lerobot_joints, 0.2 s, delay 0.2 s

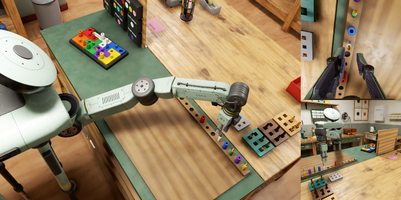R joints 16 112 91 36 -105 -108 26, 766 -377 1016, -1 0 -100, -98 -18 1, 24. Torso joints 593. Base. Camera 130 -726 2079, 35 48 -81, 84 -54 4
{"j1.pos": 15.5, "j2.pos": 112.3, "j3.pos": 91.3, "j4.pos": 36.1, "j5.pos": -104.9, "j6.pos": -107.6, "j7.pos": 25.7, "grip.pos": 20, "t1.pos": 593.4, "forward.pos": 0.0, "left.pos": 0.0, "turn_left.pos": 0.0}

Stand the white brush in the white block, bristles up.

{"j1.pos": 17.4, "j2.pos": 111.3, "j3.pos": 91.9, "j4.pos": 33.6, "j5.pos": -103.5, "j6.pos": -106.5, "j7.pos": 26.7, "grip.pos": 20, "t1.pos": 593.4, "forward.pos": -0.2, "left.pos": 0.1, "turn_left.pos": 0.0}
